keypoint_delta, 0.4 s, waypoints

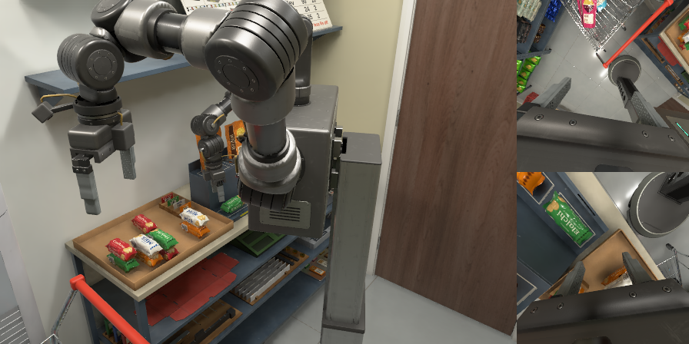R -154 835 1475, 8 100 4, 40 1 -92, 69. L -241 348 633, 0 100 0, 21 0 98, 110. Base. Camera 1822, 0 45 89, 100 0 0

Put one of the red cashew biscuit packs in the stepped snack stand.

R407491451520501498416500486 L500500500 B500500500
